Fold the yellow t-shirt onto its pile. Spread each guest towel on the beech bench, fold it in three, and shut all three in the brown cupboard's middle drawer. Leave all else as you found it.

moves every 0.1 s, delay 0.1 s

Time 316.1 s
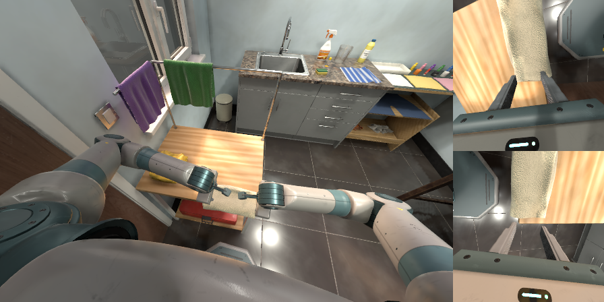C552 R536676309507597525523474594060e618618280 L482676322506597525477525406060e401605332 E514552

B510482446
B510480440
B512477434
B512476429
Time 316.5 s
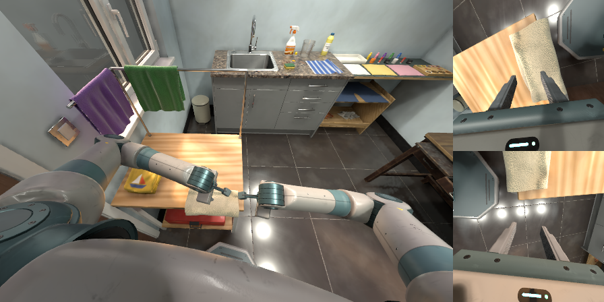C552 R536676309507597525523474594060e618618279 L482676322506597525477525406060e402605333 E514552

B513475424
B513473421
R500499498 B514472418
B514472417
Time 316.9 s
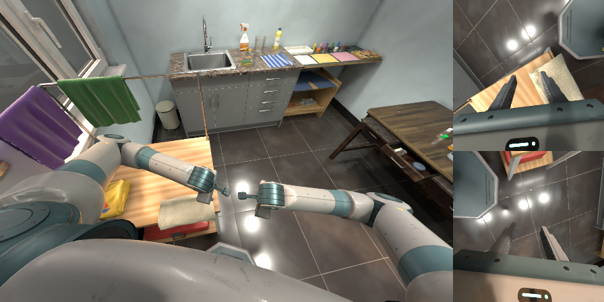C552 R536676309507597525523474594060e615618281 L482676322506597525477525406060e398605330 E514552

B515472416
B515471416
B514471417
B513472419
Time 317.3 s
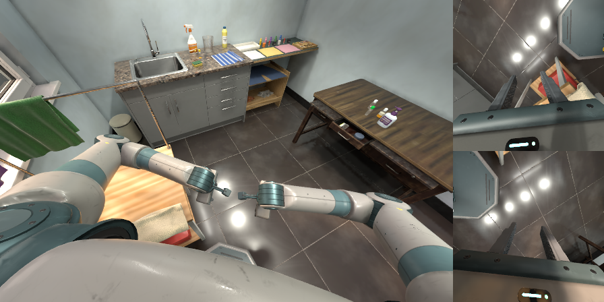C552 R536676309506597525523474594060e615618281 L482676322506597525477525406060e398605330 E514552

B513474421
B513475424
B513476429
B512477434
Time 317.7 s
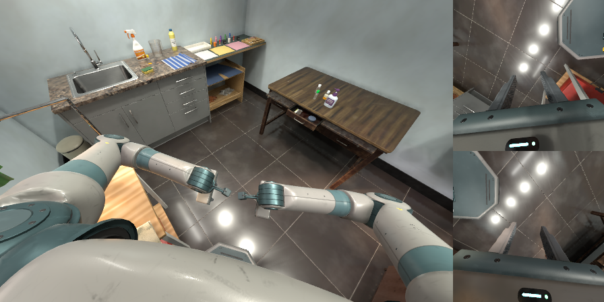C552 R535676309506597525523474594060e614618281 L482676322506597525477525406060e397605330 E514552

B511480440
B509482446
B508484453
B507486460
